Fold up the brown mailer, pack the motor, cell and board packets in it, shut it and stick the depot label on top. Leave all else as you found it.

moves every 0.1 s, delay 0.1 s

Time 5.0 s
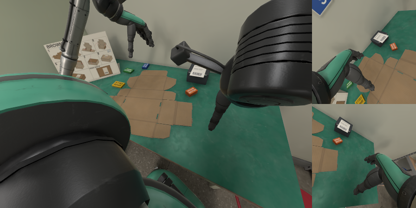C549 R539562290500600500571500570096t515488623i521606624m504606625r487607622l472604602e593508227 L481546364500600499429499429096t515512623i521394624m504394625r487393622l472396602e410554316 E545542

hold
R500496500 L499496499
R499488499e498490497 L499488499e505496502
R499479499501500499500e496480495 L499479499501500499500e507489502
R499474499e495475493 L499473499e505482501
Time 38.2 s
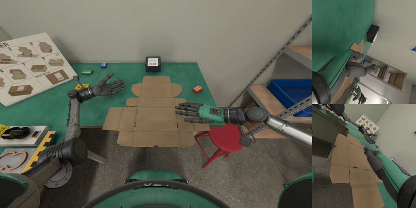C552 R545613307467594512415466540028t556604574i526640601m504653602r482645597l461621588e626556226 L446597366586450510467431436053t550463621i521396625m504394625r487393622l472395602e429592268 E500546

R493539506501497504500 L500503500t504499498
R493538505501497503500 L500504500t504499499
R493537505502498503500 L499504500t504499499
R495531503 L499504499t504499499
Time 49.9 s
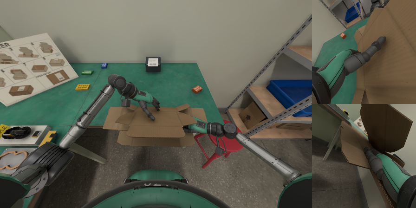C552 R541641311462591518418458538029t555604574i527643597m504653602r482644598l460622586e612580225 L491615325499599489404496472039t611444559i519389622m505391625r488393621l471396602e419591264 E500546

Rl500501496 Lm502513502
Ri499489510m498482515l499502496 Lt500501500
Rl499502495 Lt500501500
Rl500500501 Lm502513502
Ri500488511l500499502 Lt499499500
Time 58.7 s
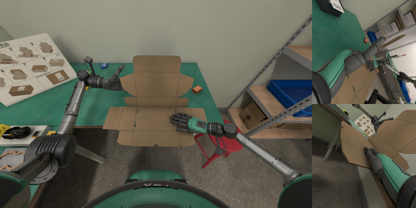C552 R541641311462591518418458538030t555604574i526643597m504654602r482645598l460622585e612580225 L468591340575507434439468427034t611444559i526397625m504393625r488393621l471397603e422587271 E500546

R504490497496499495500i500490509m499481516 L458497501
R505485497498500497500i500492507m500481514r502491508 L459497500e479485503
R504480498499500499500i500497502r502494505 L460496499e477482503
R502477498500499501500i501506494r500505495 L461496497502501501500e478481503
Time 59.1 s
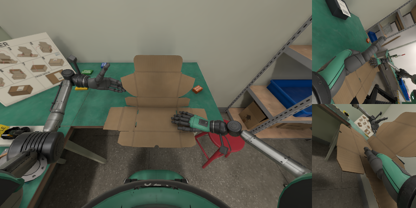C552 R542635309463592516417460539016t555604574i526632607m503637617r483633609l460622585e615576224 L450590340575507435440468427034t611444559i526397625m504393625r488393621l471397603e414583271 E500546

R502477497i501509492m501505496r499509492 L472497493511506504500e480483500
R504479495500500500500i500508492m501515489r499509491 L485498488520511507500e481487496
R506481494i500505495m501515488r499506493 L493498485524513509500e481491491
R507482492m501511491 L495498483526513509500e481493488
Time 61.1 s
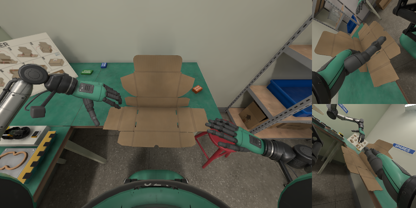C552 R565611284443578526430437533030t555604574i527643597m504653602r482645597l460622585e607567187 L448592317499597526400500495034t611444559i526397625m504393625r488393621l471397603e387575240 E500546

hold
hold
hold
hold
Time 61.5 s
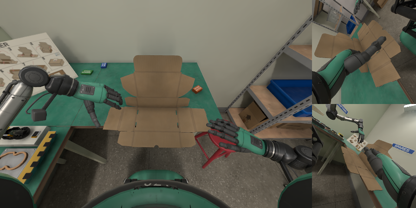C552 R565611284442578526430437534030t555604574i527643597m504653602r482645597l460622585e606567186 L448592317498596528400500496034t611444559i526397625m504393625r488393621l471397603e387575239 E500546

L499499498
L499499498
hold
L500500499
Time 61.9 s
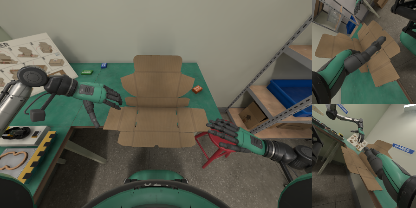C552 R565611284442578526430437534030t555604574i527643597m504653602r482645597l460622585e606567186 L448591316499596527400500496034t611444559i526397625m504393625r488393621l471397603e387575238 E500546

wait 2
Lt500499499
Lt499507508r500501501
Lt490528531i499499500m501500500r500517501l501505503
Lt469546549i498498500r501551489l504531506
Lt440551551i498498499m502500500r502563459l507558489
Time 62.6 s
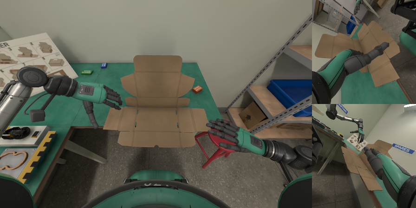C552 R565611284442578526430437534030t555604574i527643597m504653602r482645597l460622585e606567187 L448591316499596527400500496052t607461580i525396625m505393625r488405623l471401605e387575238 E500546

Lt420542533r502543449l507556460
Lr502516462l506531455
Lr501501482l505505470
Lt490503499r500500493l504498491
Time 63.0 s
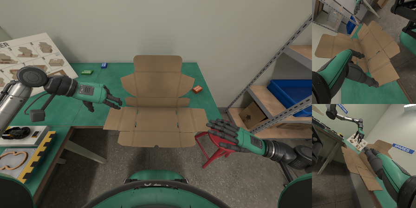C552 R565611284442578526430437534030t555604574i527643597m504653602r482645597l460622585e606567187 L448591316499596527400500496096t525511624i523399626m506393625r490460571l477463567e387575238 E500546

Lt492501500l501499496
Rt509494503i499496504m500498502 Ll501499497
Rt523470519i498490511m500489511r501495505l501499502
Rt516441537i496476521m500476518r503484514l503495507
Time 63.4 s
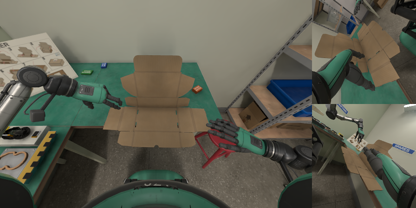C552 R565611284442578526430437534031t560600576i526641599m504652603r482645597l460622585e606567187 L448591316499596527400500496096t516513623i523399626m506393625r490460566l479461560e387575238 E500546

Rt484417546i495469522m500464519r504478517l507489512
Rt445414532m500466512r504474517l509487512
Rt449442513i498485507m500478505r502479510l508488510
Rt466470500r501485506
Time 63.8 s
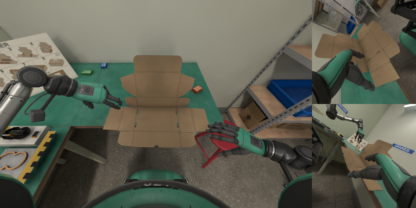C552 R565611284442578526430437534088t540508626i521609623m504612624r487618618l469611598e606567187 L448591316499596527400500496096t515512623i523399626m506393625r490460566l479461560e387575238 E500546

Rt487487497l502496503
R499500499t492501500i500498501m500497501r500495501l501497502 L502500500t500493502i500499500m500502500
R490503497501501501500t496510500i500493500m500492500r500491500l501494504 L514501501t500488502i500505500m500508500
R479506495502503503500t497511501i500489501m500488500r500488500l501491505 L527503502t500485501i500509500m500512500
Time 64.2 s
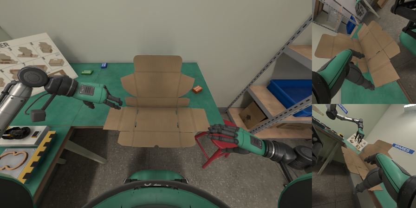C552 R565612284442577526430437534096t516491624i521603625m504605626r487606622l471604602e606567186 L449592316498596527400500496096t515509624i523399626m506395625r490460566l479461560e387575238 E500546

R474507494502504504500t499511500i500489500m500489500r500488500 L534504503t500489500i500509499m500512500
R473507493502504504500t500511500i500489500m500488500r500488500l501493503e485505488 L536504503t499491499i500509499m500512500
R473507493503504504500t500511500i500490500m499488500r500488500l500490503e485504489 L536504503t499489500i500510500m500512500
R473507494503504504500t500511500i500490500m499488500r500488500l500490502 L535504503t500488500i500512500m500512500
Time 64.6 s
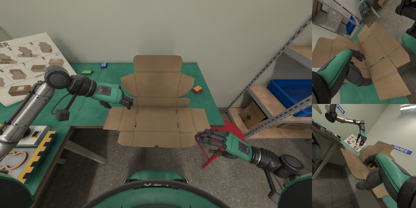C552 R553615281440573532436432535067t515507625i521587626m504590625r487590622l472594607e600570182 L464593317498596527400499496067t515494624i523412625m506411625r490460566l479461560e391578246 E500546

R473507494503504504500t500511500i501489500m500488500r500488500l500490501 L535504503t500495500i500510500m500511500
R473507494502504504500t500501500i501500500m501500500r500495500l500493500 L534505502t500497500i500505500m500505500
R473507493502504504500t500505499i500497499m500499499r500495500l500493500 L531509503t500498500i500503500m500504500
R473507493503504504500t500501500i500496500m500496500l500497500 L528513504t500501500i500501500m500501500
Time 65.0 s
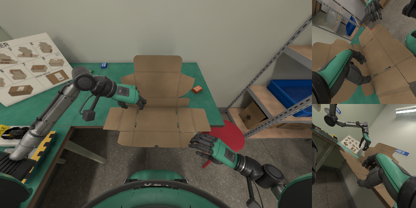C552 R541618279438568538442427536049t515516625i521579626m504580625r487578622l472581609e592573177 L479595318498596527400499496048t515485625i523423625m506422625r490460566l479461560e399583255 E500546

R473507493503503504500t500503500m500495500l500497500e481505492 L521518504t500494499i500504499m500504499r500500499l500500499
R474507494502503503500m500496500e483504494 L514521504t500499500i500501500m500501500
R476508497501503503500t500504500i500498500m500499500e484505496 L508524504t500494500i500503500m500503500
R479509500501502502500t500501500i500500499m500499500e486508500 L505524505t500501500i501498500m500499500
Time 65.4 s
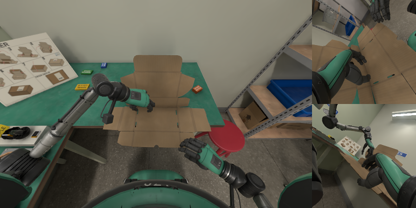C552 R530621276436563544448423536041t515518625i521574626m504576625r487575622l472577609e583575174 L487604320498596527400499496042t515482624i523425625m506425625r490460566l479461559e406587257 E500546

R483510503501501501500m500499500e490509503 L504523506r500500501l500500501
R487510505i500501500e494510505 L503521507i500498500
R490509507e496510507 L502517509
R491508509e497511509 L500516510
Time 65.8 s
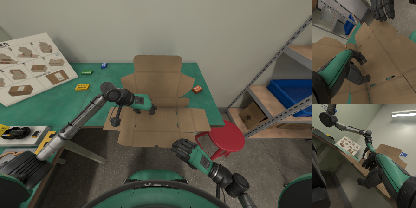C552 R523625278436562546450421536040t515519625i521574625m504575625r487575622l472577609e578579175 L489613323499596527400500496044t515483624i524424625m506424625r490460566l478461560e408589256 E500546

R494504511e500509509 L500514511
R498501512e503508510 L500514510
R500500513e504508510 L500513509
R500500513e503508510 L500512506
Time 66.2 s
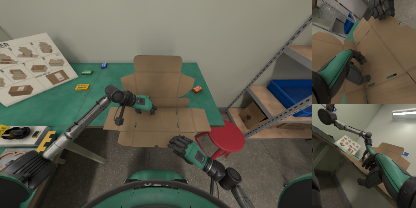C552 R521627283436562546450421536040t515519625i521575625m504575625r487575622l472577609e578583179 L489620327499596527400500496044t515483624i523424625m506424625r490460566l478461560e410590256 E500546

R500499513e503508510 L500511503
R501499513e503507509 L500510502
R501500508e501504506 L499507501
Re500501502 L498507501
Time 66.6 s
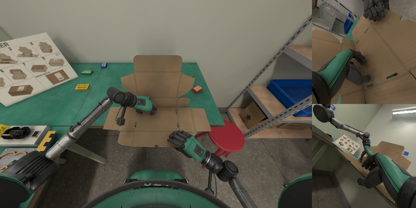C552 R521627289436562546450421536040t515519625i521575625m504575625r487575622l472577609e579587184 L489623329500596528400501496043t515483624i523425625m506424625r490460566l478461560e411591256 E500546

Li501498501
hold
Li501497501
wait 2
R500500502 Li501496501
Li501496502
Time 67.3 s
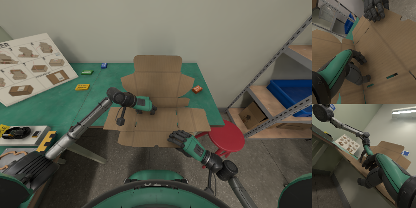C552 R521627289436562546450421536040t515519625i521575625m504575625r487575622l472577609e579587184 L489623329500596528400502496043t515483624i524425625m506424625r490460566l478461560e411591256 E500546

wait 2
Li501495501
L499509501
L499510501
L498511500i501494501
L498512500
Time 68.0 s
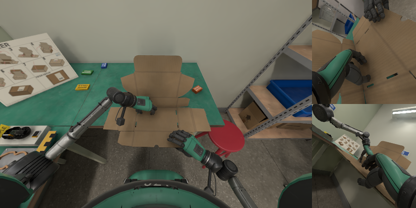C552 R521627289436562546450421536040t515519625i521575625m504575625r487575622l472577609e579587185 L489623329501596528400502496043t515483624i524426626m506424625r490460566l478461560e411591256 E500546

Li501493501
L498512501
hold
L498513501i501492500
hold
Li501491501
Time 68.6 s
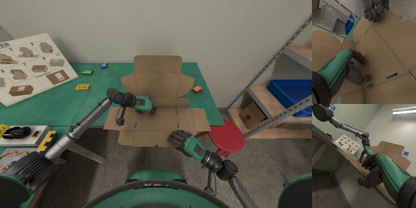C552 R521627289436562546450421536040t515519625i521575625m504575625r487575622l472577609e579587185 L489623329501596528400503496043t515483624i523425625m506424625r490460566l478461560e410591256 E500546

hold
hold
R499493501 Li502491502
R499486501499499499500
R499482502498496497500
